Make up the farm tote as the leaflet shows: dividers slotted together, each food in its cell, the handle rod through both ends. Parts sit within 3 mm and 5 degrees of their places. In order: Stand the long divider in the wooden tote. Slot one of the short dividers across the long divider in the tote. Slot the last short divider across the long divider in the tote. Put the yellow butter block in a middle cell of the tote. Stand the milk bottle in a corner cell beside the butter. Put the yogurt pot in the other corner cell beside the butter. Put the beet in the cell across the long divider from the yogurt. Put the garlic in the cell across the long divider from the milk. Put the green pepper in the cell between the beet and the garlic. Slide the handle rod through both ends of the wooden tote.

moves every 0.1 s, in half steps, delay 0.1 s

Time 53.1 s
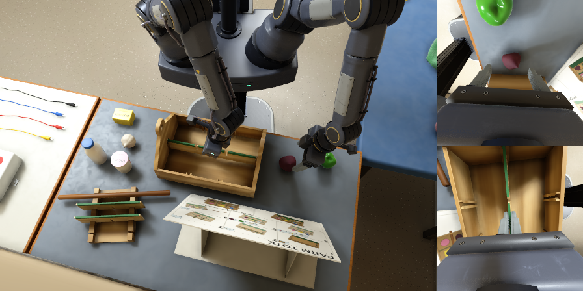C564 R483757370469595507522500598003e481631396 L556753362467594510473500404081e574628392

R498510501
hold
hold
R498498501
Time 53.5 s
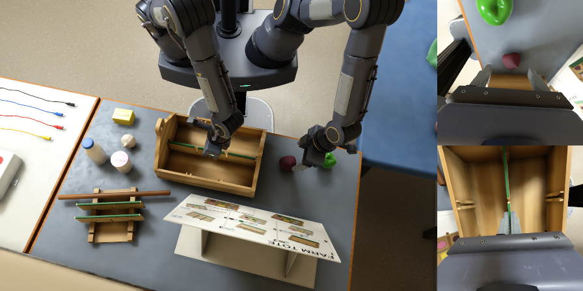C564 R483759370469595507522500598003e481633395 L556753362467594510473500404081e574628392

hold
hold
hold
R499500502500500500521
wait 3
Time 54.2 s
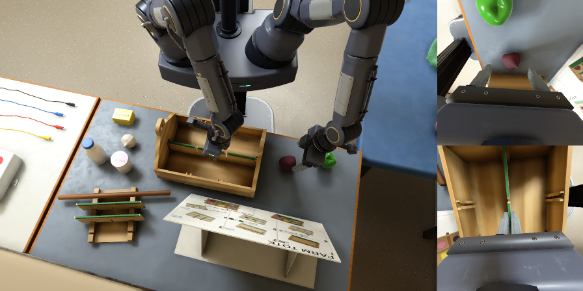C564 R483759370469595507522500598018e481633395 L556753362467594510473500404081e574628392

hold
R499488502
R499474502
R496454501
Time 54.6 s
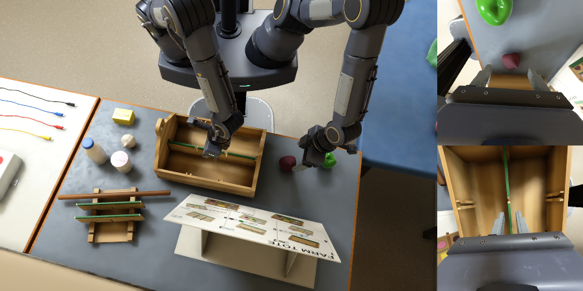C564 R483758370469595507522500598024e481632395 L556753362467594510473500404081e574628392

R488434497500500500504
R471436486500498500500
R447458473500496500500
R426478461500494500500
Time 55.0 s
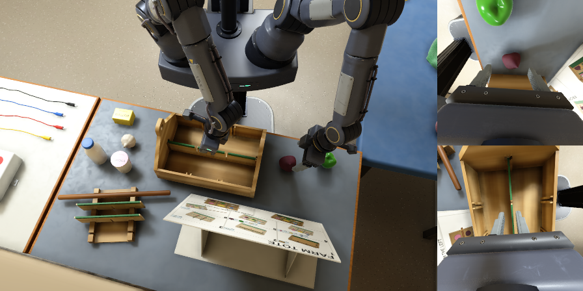C564 R479745368469595507521500598024e472623400 L556753362467594510473500404081e574628392

R414492453499492502500
R404498448499490502500e444506476
R404500448499490502500
R406498449499492502500
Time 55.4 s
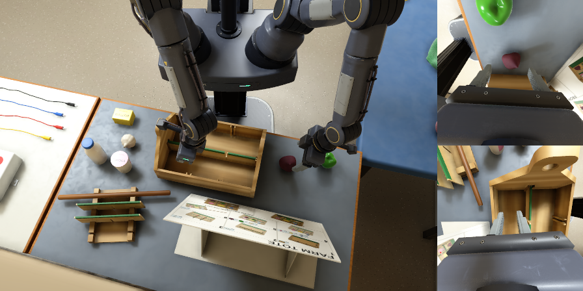C564 R463743359468595505515500599028e464624397 L556753362467594510473500404081e574628392

R408498449499492502500
R408498449500492500500
R406500449500490500500
R406500449499490502500
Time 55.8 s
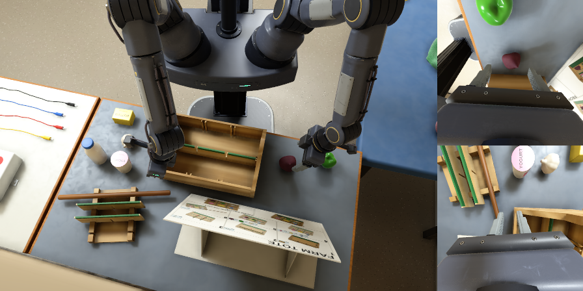C564 R442743347468595503509499600028e452626393 L556753362467594510473500404081e574628392

R406500449499490502500
R410498450499492502500
R408498449499492502500e447532483
R414500453499492502500
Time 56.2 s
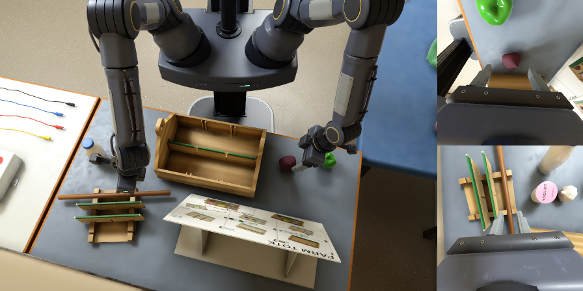C564 R422743335467594502502499600028e442631389 L555753362467594509473500404081e574628392

R419500456499492502500
R441504467498494499500
R462510481498496499500
R485512494
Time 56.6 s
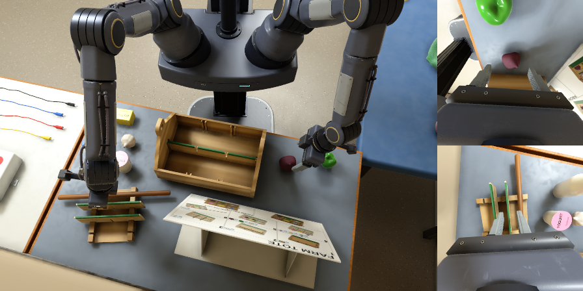C564 R405744326466594500497499600028e432638386 L555753362467594509473500404081e574628392

R496510499
hold
hold
hold
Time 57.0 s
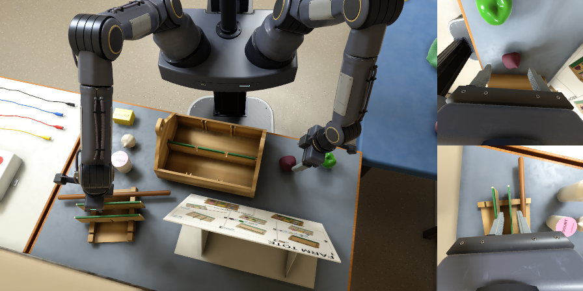C564 R403746325466594499496499600028e431640385 L555753362467594510473500404081e574628392

hold
hold
R503498503
hold
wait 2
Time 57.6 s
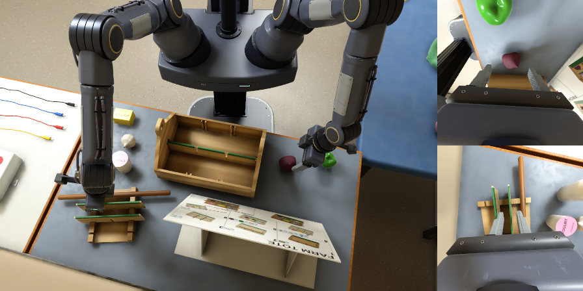C564 R403746325466594499496500600028e431640385 L555753362467594510473500404081e574628392

R499508502
R501520502
R501536504499500502500
R501544504
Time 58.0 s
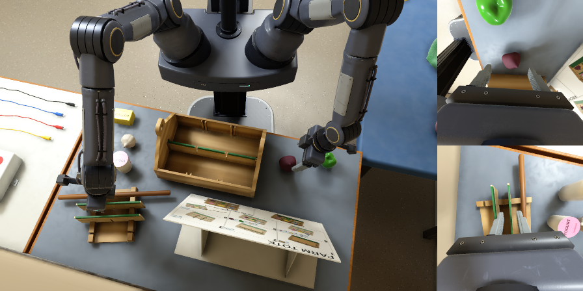C564 R403749325466594499496500600028e432641384 L555753362467594510473500404081e574628392

R499540504
R499532504
R501520502
R501510502
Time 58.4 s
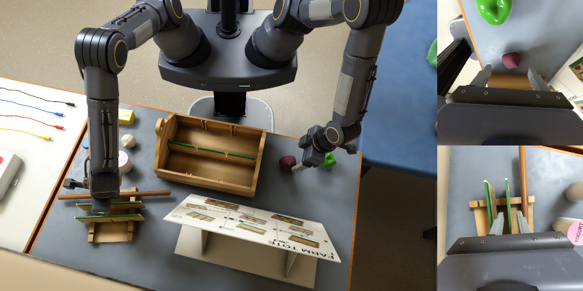C564 R403758325465594499496499600028e433646381 L555753362467594510473500404081e574628392

hold
R499500502
R499498502500500500472
hold
hold
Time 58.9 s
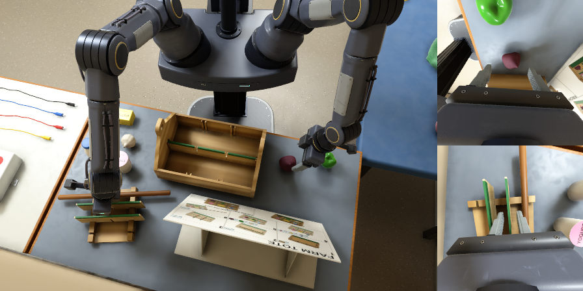C564 R403759325465594499496500600028e433647380 L555753362467594510473500404081e574628392

hold
hold
hold
hold
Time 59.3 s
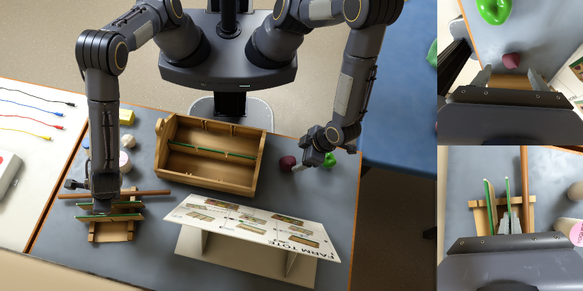C564 R403759325465594499496500600003e433647380 L555753362467594510473500404081e574628392

hold
R499490502
R499478502
R503462503
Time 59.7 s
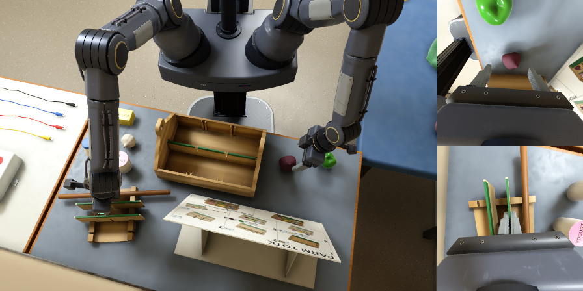C564 R403758325465594499496500600003e433647380 L555753362467594510473500404081e574628392

R509450505500498500500
R526448511500490500500
R543452516500482500500
R562456524500472500500
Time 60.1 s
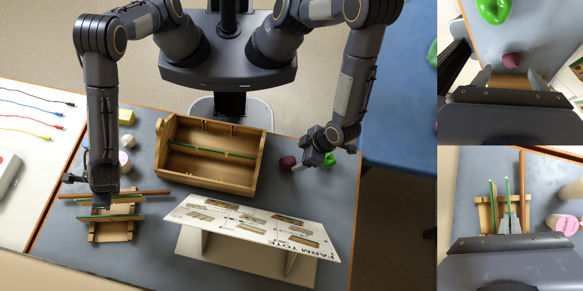C564 R407748327465594497491500600003e434640384 L555753362467594510473500404081e574628392

R575460529500468500500e519450536
R581464531500468500500
R583466531500466500500
R583472531500466500500
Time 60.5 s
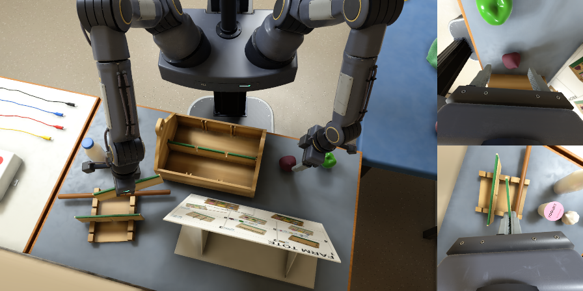C564 R424740332467594489467500594003e439629392 L555753362467594510473500404081e574628392

R586478534501464498500
R586488534501466498500
R588496533500466500500
R590500534500466500500
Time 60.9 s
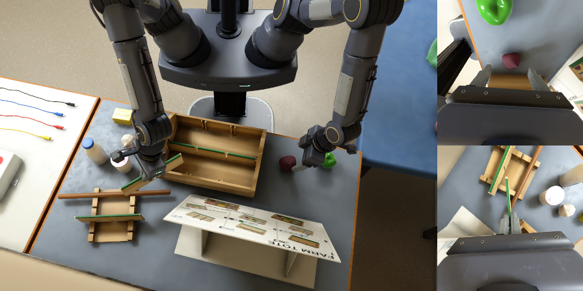C564 R442736339472594480443500582003e444621399 L555753362467594510473500404081e574628392

R592500536500464500500
R590498536500464500500
R592498536500464500500e526492509
R590500536500466500500
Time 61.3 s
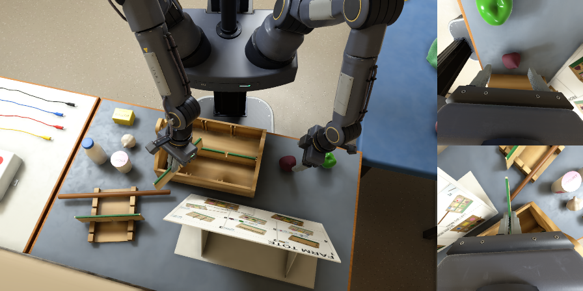C564 R463736346478594473423500564003e453618403 L556753362467594510473500404081e574628392

R592500536501466498500
R594500537501464498500
R589498537500464500500
R583500536500468500500
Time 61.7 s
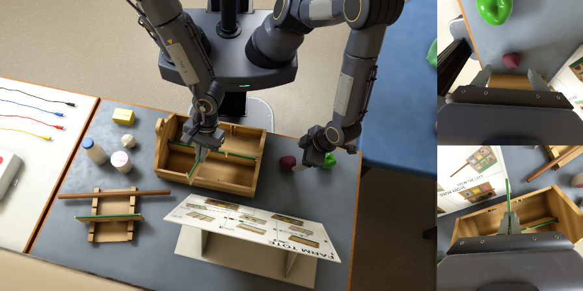C564 R483736354486594468409500541003e460617405 L556753362467594510473500404081e574628392

R576502532500470500500
R554508521500478500500
R532512513501488498500
R512512508
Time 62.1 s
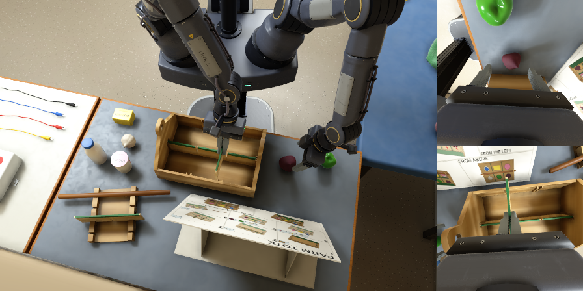C564 R497737359492594466403500523003e467617407 L556753362467594510473500404081e574628392

R501508502500498500500
hold
hold
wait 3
R495500503
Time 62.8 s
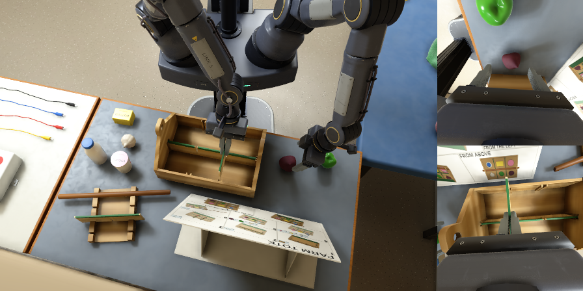C564 R498739360492594466402500522003e469618406 L556753362467594510473500404081e574628392

hold
hold
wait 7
R499502504
R501506504
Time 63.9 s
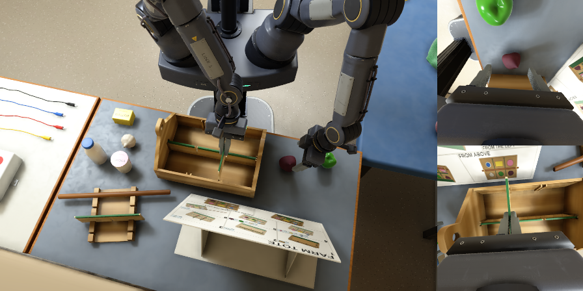C564 R498739360492594466402500522003e469618406 L556753362467594510473500404081e574628392

R501508504
R501508502
R499506502
R499506502
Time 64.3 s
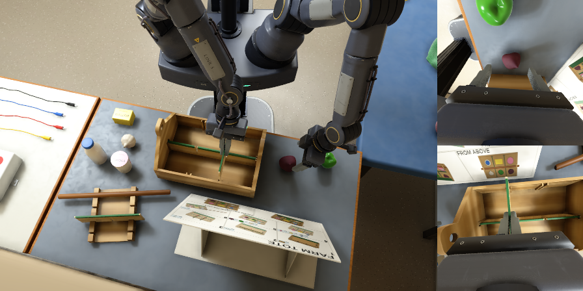C564 R498741360492594466402500522003e471619405 L556753362467594510473500404081e574628392

R499508502
R499510502
R498508501
R498508501
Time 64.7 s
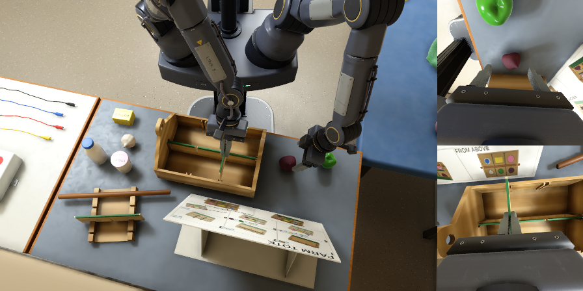C564 R499743360492594466402500522003e473620405 L556753362467594510473500404081e574628392

R497508503
R499508504
R499508502
hold
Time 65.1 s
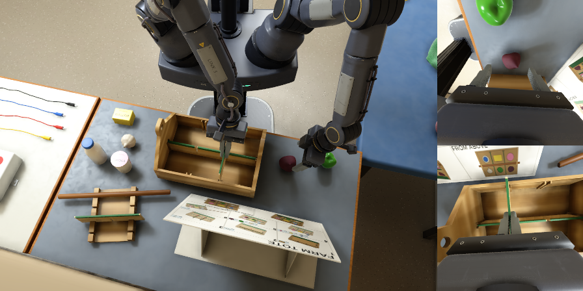C564 R498745360492594466402500522003e474621404 L556753362467594510473500404081e574628392

R498500501
hold
hold
R499508502
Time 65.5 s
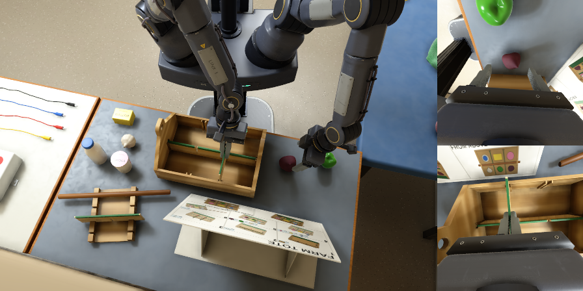C564 R498746360492594466402500522003e475621404 L556753362467594510473500404081e574628392

R499518502
R498526501
R499532502e526520489
R499534504e530524488
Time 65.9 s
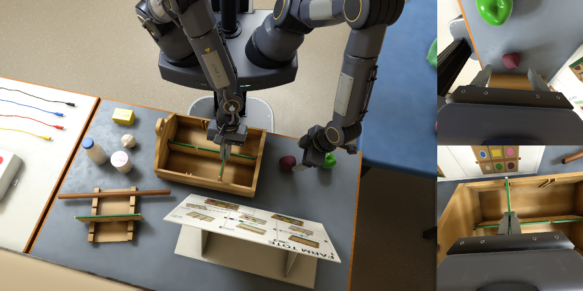C564 R498750360492594466402500522003e478623403 L556753362467594510473500404081e574628392

R497534503
R499528502
R499522502
R498514501
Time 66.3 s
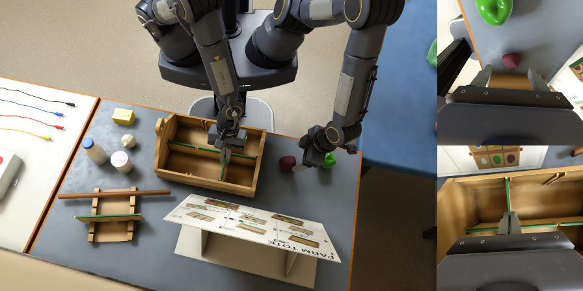C564 R499757360492594466402500522003e485628401 L556753362467594510473500404081e574628392

R498508501
hold
hold
R498498501
hold
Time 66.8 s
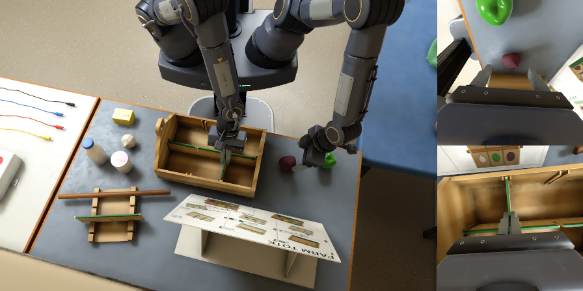C564 R498759360492594466402500522003e488630401 L556753362467594510473500404081e574628392

hold
hold
R499500502500500500521
hold
hold
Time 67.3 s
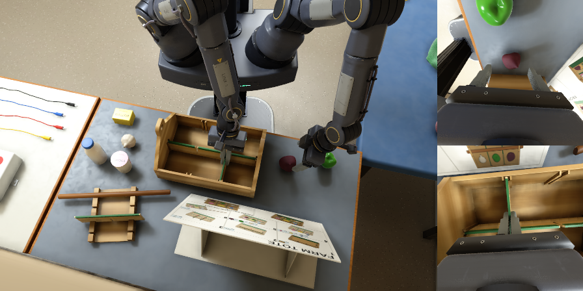C564 R498759360492594466402500522003e488630401 L556753362467594510473500404081e574628392

hold
hold
hold
R497498503
R497488503
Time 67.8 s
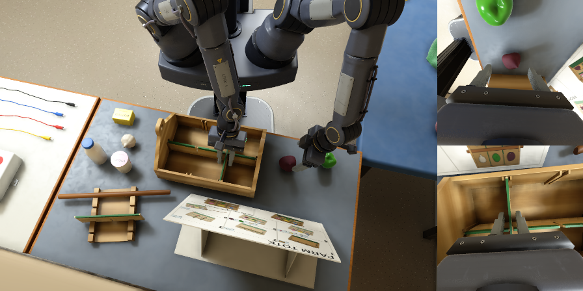C564 R498759360492594466402500522024e488630401 L556753362467594510473500404081e574628392

R498474501
R498454501501502498500
R492436500501504498504
R476438491500508500500
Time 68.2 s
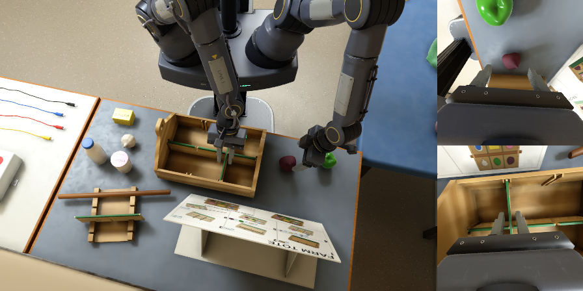C564 R498754360493594466402500522024e482626402 L556753362467594510473500404081e574628392

R453452481500516500500
R434474469500526500500
R418490460500532500500
R410500458500534500500
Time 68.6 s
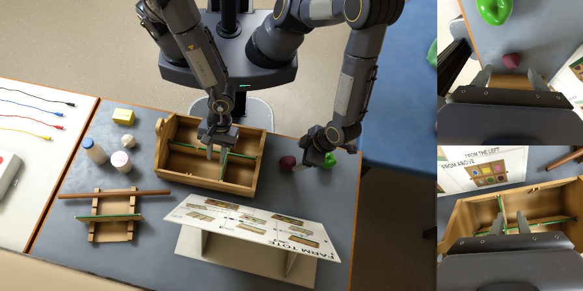C564 R489743356489594468406501534028e468620403 L556753362467594510473500404081e574628392

R410500458498536499500
R409498460500536500500
R410498458500534500500e451514476
R410500458500534500500e453516476
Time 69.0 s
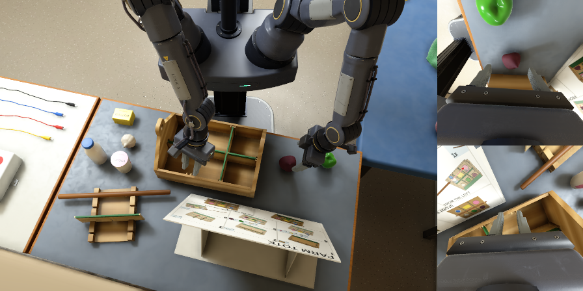C564 R467743345480594473420500560028e456622397 L556753362467594509473500404081e574628392

R411500461500536500500e460518478
R409498460499536502500e460520478
R411498461499534502500
R411500461500534500500
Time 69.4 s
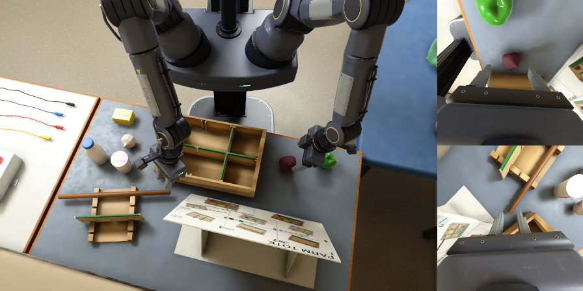C564 R450743337474594478436500577028e449625394 L556753362467594510473500404081e574628392

R409500460500536500500
R410498458500536500500
R410498458500534500500
R409500460498534499500
